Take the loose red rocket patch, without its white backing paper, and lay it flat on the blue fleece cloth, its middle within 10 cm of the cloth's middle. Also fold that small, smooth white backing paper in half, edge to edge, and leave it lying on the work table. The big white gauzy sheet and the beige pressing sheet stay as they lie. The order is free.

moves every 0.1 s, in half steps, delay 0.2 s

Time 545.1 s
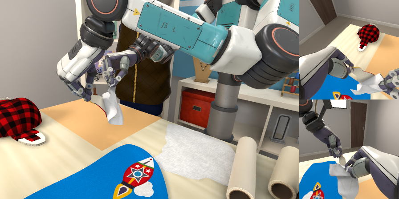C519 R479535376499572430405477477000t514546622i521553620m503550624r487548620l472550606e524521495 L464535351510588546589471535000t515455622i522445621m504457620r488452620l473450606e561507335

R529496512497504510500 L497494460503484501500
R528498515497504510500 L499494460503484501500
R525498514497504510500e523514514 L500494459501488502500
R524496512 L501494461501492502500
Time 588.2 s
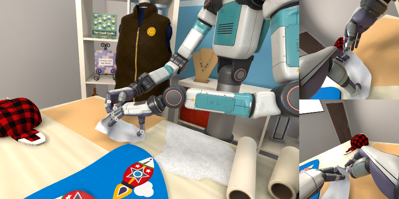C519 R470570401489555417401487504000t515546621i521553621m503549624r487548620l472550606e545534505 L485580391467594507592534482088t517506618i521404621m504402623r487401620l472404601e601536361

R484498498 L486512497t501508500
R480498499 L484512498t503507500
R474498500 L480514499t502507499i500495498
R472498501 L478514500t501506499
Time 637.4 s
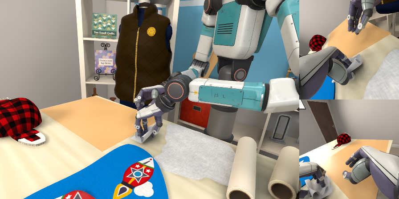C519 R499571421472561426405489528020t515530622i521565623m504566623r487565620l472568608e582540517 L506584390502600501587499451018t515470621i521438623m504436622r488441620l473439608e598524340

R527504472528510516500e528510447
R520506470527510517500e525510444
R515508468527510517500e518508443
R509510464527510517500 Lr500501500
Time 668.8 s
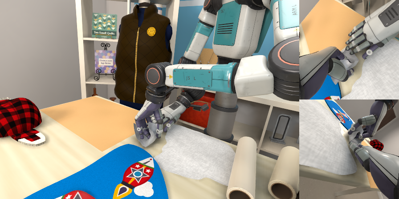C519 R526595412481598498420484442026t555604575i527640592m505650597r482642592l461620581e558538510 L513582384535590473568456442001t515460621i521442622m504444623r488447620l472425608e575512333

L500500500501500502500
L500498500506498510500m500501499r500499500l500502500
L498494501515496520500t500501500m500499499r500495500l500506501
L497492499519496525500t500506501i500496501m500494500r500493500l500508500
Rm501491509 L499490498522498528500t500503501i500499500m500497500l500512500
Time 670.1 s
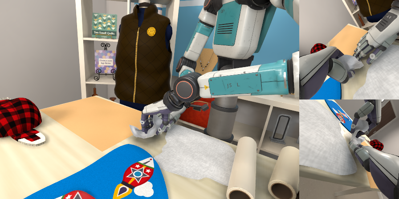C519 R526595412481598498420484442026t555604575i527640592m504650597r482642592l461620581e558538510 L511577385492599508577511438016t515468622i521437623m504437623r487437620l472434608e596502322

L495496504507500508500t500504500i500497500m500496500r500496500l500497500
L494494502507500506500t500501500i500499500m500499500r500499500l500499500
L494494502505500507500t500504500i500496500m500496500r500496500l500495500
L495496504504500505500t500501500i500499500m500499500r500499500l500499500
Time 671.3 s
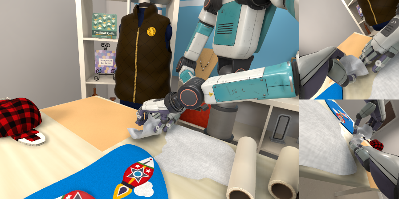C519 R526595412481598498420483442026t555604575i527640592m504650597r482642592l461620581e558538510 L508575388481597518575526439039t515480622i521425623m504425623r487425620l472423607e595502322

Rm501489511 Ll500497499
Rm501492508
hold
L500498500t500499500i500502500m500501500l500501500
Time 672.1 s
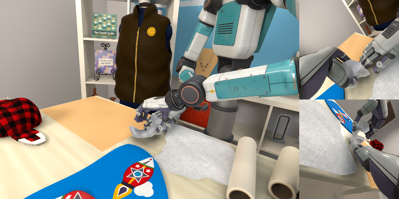C519 R526595412481598498420483442026t555604575i527640592m504650597r482642592l461620581e558538510 L509570387480597517576526440053t515486622i521418623m504417623r487418620l472417606e598499321

Rm501492509 L515452483494498492500t500493500i500506500m500509500r500504500l500503501
L518476480t500491500i500505500m500511500r500505500l500508502
L523490478498500496500t500492500i500505500m500505500r500506500l501508501
L525494477i500504500m500505500r500506500l501503501
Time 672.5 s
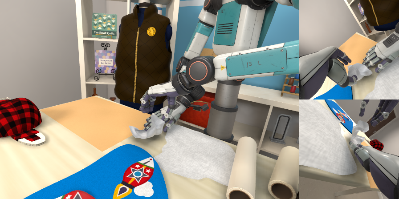C519 R526595412481598498420484442026t555604575i527640592m504650597r482642592l461620581e558538510 L513560382485598513578520441040t515480622i521425623m504425623r487423620l472421607e600490316

L527496476497500499500t500503500i499500500m500501500l500504500
L531496476497500499500t500499499i500502500m500503500
L524498484499500498500t500499500m500501500
Lt500496499
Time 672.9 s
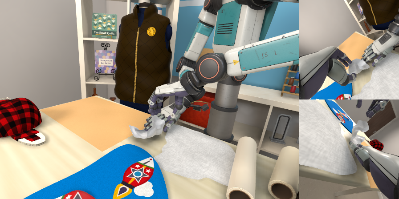C519 R526595412481598498420483442026t555604575i527640592m504650597r482642592l461620581e558538510 L519559377486598512578518441034t515478622i521427623m504429623r487429620l472427608e603480313

Lt500496500m500501500
Rm501491509 Lt500501500m499500500
Lt500501500i500501500l501501500
Lm500499500
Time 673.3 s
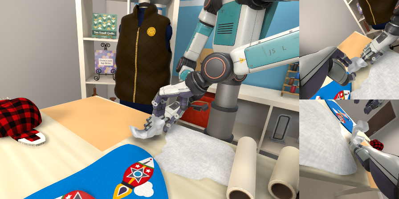C519 R526595412481598498420483442026t555604575i527640592m504650597r482642592l461620581e558538510 L521559376487598512579518441028t515474622i521429623m504430623r487429620l472428607e603479312

L500502500
L503516501504496505500
Rm501491510 L505532502506492510500
L507538506510492513500
L504536509511492515500
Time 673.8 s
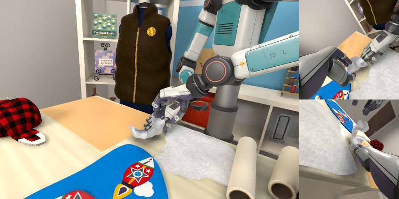C519 R526595412481598498420484442026t555604575i527640592m504650597r482642592l461620581e558538510 L521562377483598514580522444030t515475622i521430623m504429623r487429620l473429607e606482314

L493530514511494515500
L480526519510498513500
L473516520506502508500
L475508517502504504500
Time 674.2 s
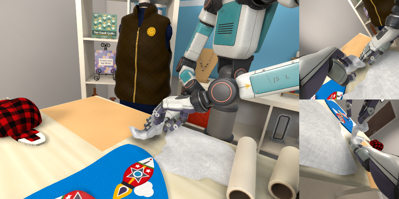C519 R526595412481598498420483442026t555604575i527640592m504650597r482642592l461620581e558538510 L520569379473594520579534449030t515475622i521430623m504429623r487429620l473429607e610491317

L478502515
L479502513500504500500
L480504515500506500500
L477508514
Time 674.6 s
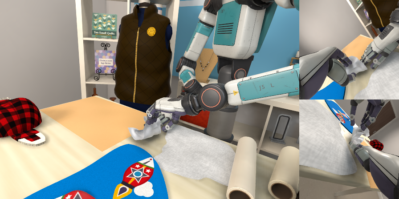C519 R526595412481598498420483442026t555604575i527640592m504650597r482642592l461620581e558538510 L514571384471593522576537447030t515475622i521430623m504429623r487429620l473429607e604496319

L480512515500504500500
L482514514500506500500
Rm501491509 L488510507
hold
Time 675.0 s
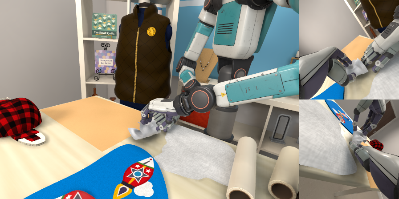C519 R526595412481598498420483442026t555604575i527640592m504650597r482642592l461620581e558538510 L510573386471593523575537444030t515475622i521430623m504429623r487429620l473429607e599498320

L501500502
Rm501492509
L498500501
L488500503503500503500
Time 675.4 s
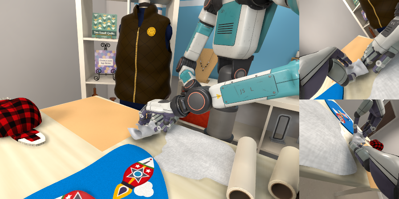C519 R526595412481598498420483442026t555604575i527640592m504650597r482642592l461620581e558538510 L509574387471593523574537444030t515475622i521430623m504429623r487429620l473429607e596498320

L477500507507500508500
L476508505504500505500
L486520502496500495500
L494522500494500492500
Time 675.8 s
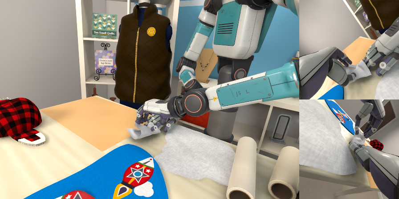C519 R526595412481598498420483442026t555604575i527640592m504650597r482642592l461620581e558538510 L505574388469591526573541445030t515475622i521430623m504429623r487429620l473429607e593500321

L497520499495498493500
Rm501491508 L501516497496498495500
L504514498496500495500t500499501
L501508497
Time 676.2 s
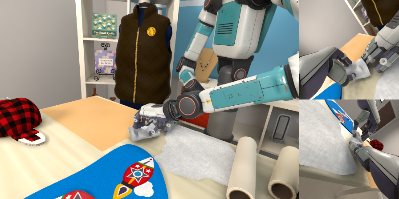C519 R526595412481598498420483442026t555604575i527640592m504650597r482642592l461620581e558538510 L504579388473594522575535444030t515475622i521430623m504429623r487429620l473429607e591501322

L499502498499500498500
Rm501491510 L500500500
Rm501490510
hold
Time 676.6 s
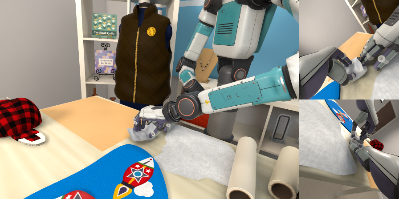C519 R526595412481598498420484442026t555604575i527640592m504650596r482642592l461620581e558538510 L504580388475594521576533443030t515475623i521430623m504430623r487429620l473429607e590501322

Rm501491510
Lt500500499
L504504498501500502500
L507510497502502506500
L506512498502502506500
L501510497502500504500
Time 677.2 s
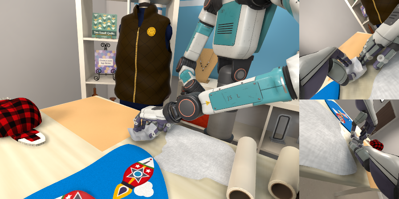C519 R526595412481598498420483442026t555604575i527640592m504650597r482642592l461620581e558538510 L505581387473594522575535443029t515474622i521430623m504429623r487429620l473429607e591501322

L502510499t500502501
L502510499503500501500
Rm501491509 Lt500504502
L500508500t499506502
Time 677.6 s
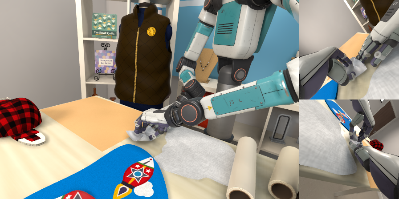C519 R526595412481598498420483442026t555604575i527640592m504650597r482642592l461620581e558538510 L506582387472593524574537444026t515471621i521430623m504429623r487429620l473429607e591502322

hold
Lt499508502
hold
R503498503 Lt499509502
R505486507e490496506 Lt499510502
R516486517m501493508
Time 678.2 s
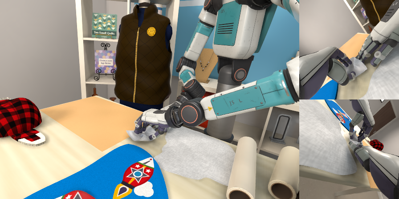C519 R526595412481598498420484442026t555604575i527640592m504649597r482642592l461620581e558538510 L505582387472593524574537444026t516471621i521430623m504429623r487429620l473429607e590502322

R527488530m500496505 Lt498511503
R536468520505500496500m500499502 Lt498511503
R531442496510500494500m499502498
R514442471508500494500m499506493 Lt498512502
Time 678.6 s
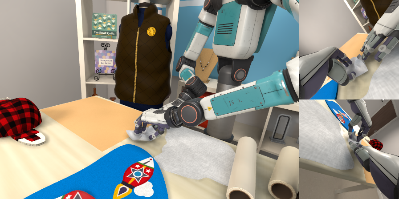C519 R530592417483599500420486442022t555604575i527640592m506642605r482642592l461620581e559538514 L505582387472593524574537444027t516472621i521430623m504429623r487429620l473429607e590502322

R495462457m499506492e482506451 Lt498512502
R493480466 Lt498513502
Rm500502497
R499498498m500501499 Lt497513502
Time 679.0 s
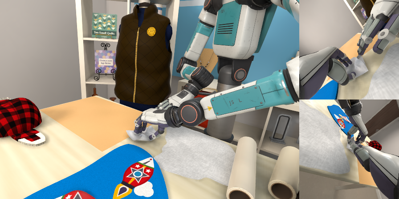C519 R533582411486599504419490442025t555604575i527640592m505648599r482642592l461620581e557539506 L505582387472593524574537444028t516473622i521430623m504429623r487429620l473429607e590502322

Lt497514502
R497502499
R494514492506500498500
R489530483510500498500 Lt497515502
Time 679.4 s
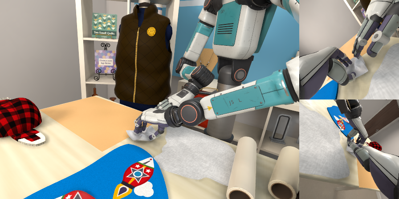C519 R533581410486599504419491442026t555604575i527640592m505650597r482642592l461620581e557539506 L505582387472593524574537444028t515473622i521430623m504429623r487429620l473429607e590502322

R487538484508500499500
R491540489
R498534494 Lt497515502
R502524499
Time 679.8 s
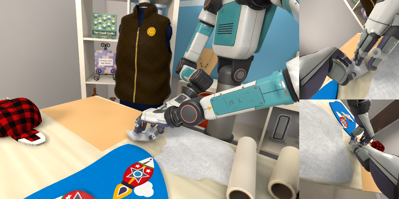C519 R530588407487599509419495441026t555604575i527640592m505650597r482642592l461620581e557539501 L505582387471593524574537444028t516474622i521430623m504429623r487429620l473429607e590502322

R503518501 Lt497516502
R501516502
R501512502
R501508502i500499502r500499501
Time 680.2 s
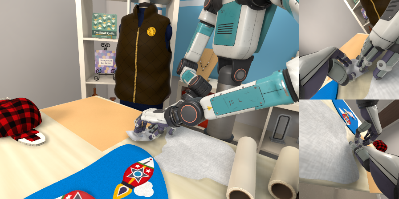C519 R531592407486599509419494441027t555604575i527641591m504650596r482642592l461620581e558540500 L505582387471593524574537444029t515474622i521430623m504429623r487429620l473429607e590502322

Rm501498503
Rm501497504 Lt497517502
Ri500498503
Rm501496505
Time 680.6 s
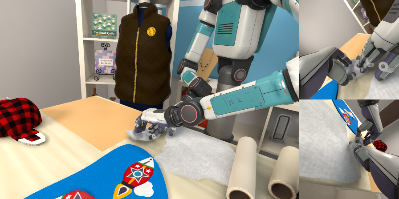C519 R531594407486599508419493441028t555604575i527642591m504652594r482641593l461620581e558540501 L505582387471593524574537444029t515474622i521430623m504429623r487429620l473429607e590502322

R501510502i500497503 L504506498501500502500
R503514503m501496505e495498498 L502498499t497517502
R503514503 L500494500502500504500
Rm501495507 L497494499502500504500
Ri500496505m502494508 L494498496t499507500i500499500r500501500l500499500
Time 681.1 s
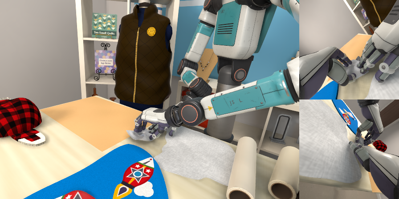C519 R531594407485599507419492441028t555604575i526642590m504652594r482641593l461620581e558540501 L505581388470592525573539444035t514480623i521430623m504429623r487429620l473429607e591502322

Rm502493508 L489500489501500502500t501492498i500501500m500501500r500504500l500503500
Ri501495506m502493509 L484502483t501488498r500506500l500504500
L482500482t501488498
Ri501495506m502492509 L484498481
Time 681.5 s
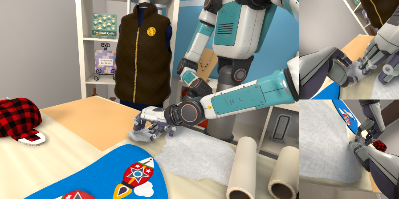C519 R531594407484599507419491441028t555604575i526642590m504652594r482641593l461620581e558540501 L504580386469591526573540445037t515482623i521430623m504430623r487431620l473430607e589500321

Ri500495506m502493508 L486500482t500496499i500501500m500501500l500502500
R504512505i500495506 L488502481r500501500
Ri500494507m502491509 L491502482t499499500
Rm502491510 L495502487m500501500r500501500l500501500
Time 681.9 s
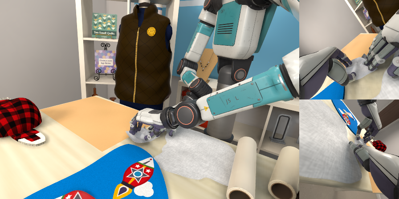C519 R531594407484599507419491442027t555604575i527641591m504652595r482641593l461620581e558540501 L500580382468591526573541445027t516473621i521432623m504431623r487435620l473433607e585497320

Lr500501500l500501500
Rm502491510 Lt499503501i500498500m500499500r500494500l500496500
Rm502490510 Lt499504501m500498500r500494500
Ri501494507 Lr500494500
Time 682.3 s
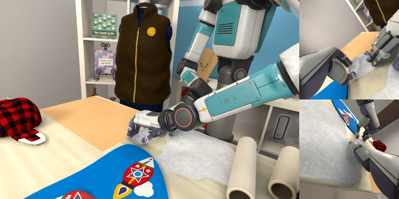C519 R530594407484599506419491442027t555604575i527641591m504651595r482641593l461620581e558540501 L499581380468591526573541445025t516472621i521432623m504432623r487436620l473434607e584496320

Rm502490511 L498502496l500498500
L499504492t499503500
Ri500494507m503490511 L499506492l500499500
L498510494l500499500
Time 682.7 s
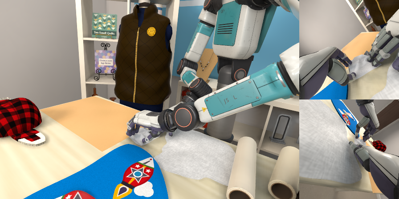C519 R530594407484598506419490442027t555604575i527641592m504650596r482641593l461620581e558540501 L499581380468591526573541445029t515475622i521430623m504430623r487429620l473430607e583496320

L498512496
L499512498t498503501
Ll500499500
Ri500493507m503489511 Lt497506502
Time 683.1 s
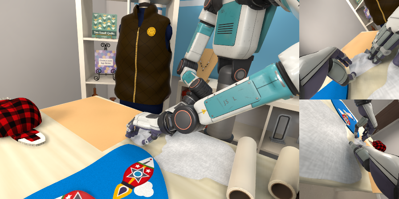C519 R530594407484598506419490442027t555604575i527640592m504650596r482641593l461620581e558540501 L499582378468591526573541445028t517473621i521430623m504430623r487429620l473429608e583496320

L501498502t496507502
L502484506
Rm503489511 L511484515t496506502
L521492526t499502501
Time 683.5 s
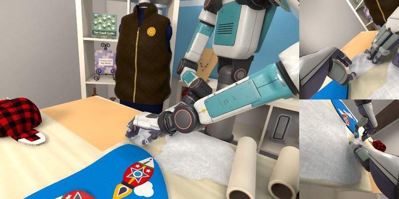C519 R530594407484598506419490442026t555604575i527640593m504650597r482641593l461620581e558540501 L499581379469591525573540445032t514477622i521430623m504430623r487429620l472428608e583495319

Rm503490511 L520506522t501498500
L509514511t502496499
Ri501495506 L503518503t502496499
L503518501t503497499m500501500
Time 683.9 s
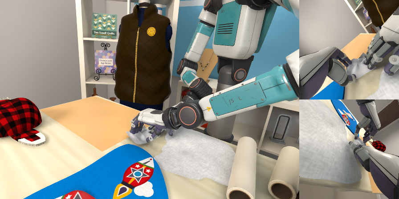C519 R530594407483598506419490442026t555604575i527639593m504650597r482641593l461620581e558540501 L502581383468591525573541445033t513478623i521430623m504429623r487429620l472428608e587498320

L503516503
Rm503490510
Ri500495505 L500496506m500502500
L498478505t503503501
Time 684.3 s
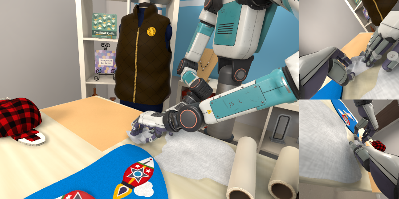C519 R531594407483598506419490442026t555604575i527640593m504650597r482641593l461620581e558540501 L503582382468591525573541445027t514472621i521429623m504429623r487429620l472428608e587499321

L497460499498500494500
Ri500496505 L503448490493500488500t499501501
L510440481490500487500m500499500
L514438475488500487500
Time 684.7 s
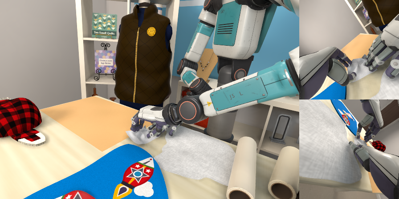C519 R530594407483598506419490442026t555604575i527639593m504650597r482641593l461620581e558540501 L503575382473593523574536444029t516475622i521430623m504431623r487429620l472428608e588493318

Ri500496504 L510458481492500490500
Rm504490510 L503484492
hold
L500500500
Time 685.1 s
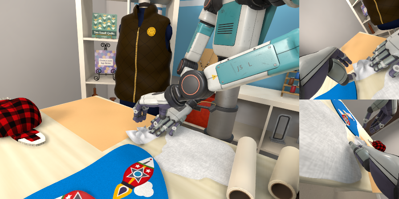C519 R531594407483598506419490442026t555604575i527640593m504650597r482641593l461620581e558540501 L505566378479596517577527442030t515475622i521430623m504430623r487429620l472428608e589484314

hold
R504510505i500497504
R505504502
R508504499i500497504
R511504495
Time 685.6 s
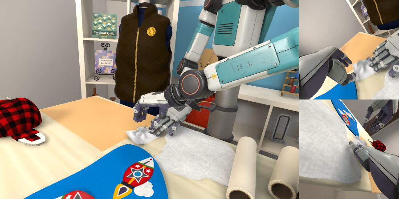C519 R531593407484598507419491442025t555604575i527639593m504649597r482641593l461620581e558540501 L505566378479596518577527442030t515475622i521430623m504430623r487429620l472428608e589484314

R512506493i500498502
R510504494i500499501m504492508
R507494497 L501500497499500498500
R506478500i500500499m504493507 L504498494498500496500
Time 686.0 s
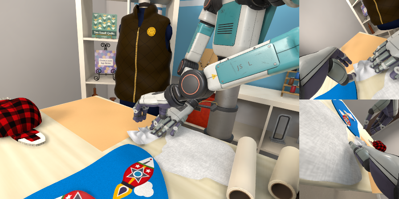C519 R532593405485599507419492442024t555604575i527638595m504648599r482641593l461620581e559540499 L505566378479596518577527442030t515475622i521430623m504430623r487429620l472428608e589484314

R511458511503500497500i500501498m503495505 L507494491498500496500
R519442525i500502497m500501500e496496521 L509494485498500496500
R521448535502502499500m497507493 L511492480497500497500
R520466537502504499500m497507493 L514490477497500497500
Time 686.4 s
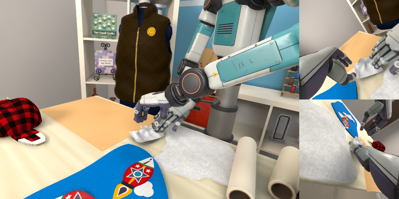C519 R535584408486599509419494442021t555604575i527639593m508642605r482641593l461620581e559540501 L507565376482597517577525442030t515475622i521430623m504430623r487429620l472428608e588481313

R517480541502506499500m497505494 L517490473498500496500
R516484543500506500500m499503496 L518488471498500496500
R513488547500506500500m499502497 L511492480
R510492550500506500500
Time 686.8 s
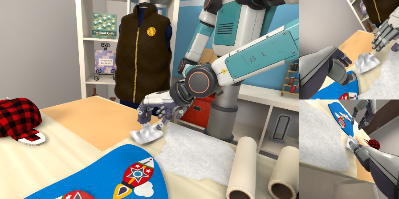C519 R538578417487599509417494445026t555604575i527640592m505649598r482641593l461620581e561539509 L510563370484598515578522441030t515475622i521430623m504430623r487429620l472428608e590474311

R505496534 L502500499
hold
hold
L506504526493502492500t500498500m500502500r500503500l500503500e502522504
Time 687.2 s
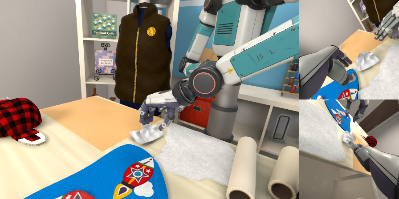C519 R540577424487599509415494447026t555604575i527640592m504651596r482641593l461620581e563538515 L511563369484598515578521441029t515475622i521430623m504430623r487429620l472428608e590472311

L512506551487506484500t500494500i500504500m500505500r500506500l500507500e496534506
L513512553484506483500m500506500r500506500
L511514547484506483500t500494500i500504500m500506500r500507500l500506500
R500500500 L514520544484506483500t500495500i500505500m500506500r500507500l500504500
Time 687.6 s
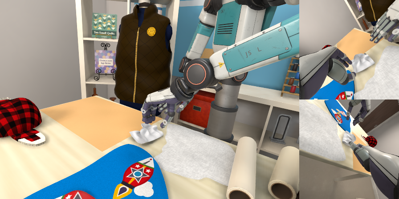C519 R540577424487599510415494447026t555604575i527640592m504651596r482641593l461620581e563538515 L513564377494600507577509437022t515470622i521433623m504434623r487434620l472434608e588478312

L513524542485504485500t500495500m500506500r500507500l500504500
L513532538488504486500t500495500i500505500m500506500r500507499l500503500
L514538535489504489500t500495499i500505499m500506499r500507499l500503500
L512546530490502491500t500495500i500505499m500506500r500506500l500503500
